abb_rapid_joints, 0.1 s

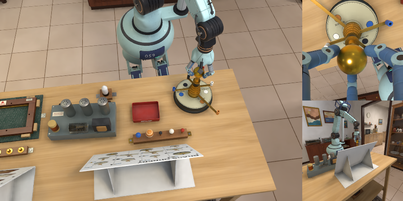R joints -17 8 112 -3 51 167, 388 118 211, 0 0 -100, -85 -53 0, 46, tips 0 -32 146, 26 15 146, -27 15 146. Torso joints 257. Base. Camera 1021 -271 1128, -51 14 -85, 26 96 0
MoveAbsJ [-16.8,7.9,112.4,-3.1,51.4,166.6], vmax, fine, tool0;
g_MoveTo 45.7;
Set_thumb [0.0,-31.5,146.0];
Set_index [25.9,15.0,145.9];
Set_middle [-27.4,14.7,146.5];
Set_torso [256.8];
Set_base [0.0,0.0,0.0];

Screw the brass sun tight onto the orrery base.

MoveAbsJ [-16.8,8.0,112.4,-3.1,51.4,163.1], vmax, fine, tool0;
g_MoveTo 51.2;
Set_thumb [0.0,-35.1,146.0];
Set_index [28.9,16.5,145.8];
Set_middle [-30.4,16.2,146.4];
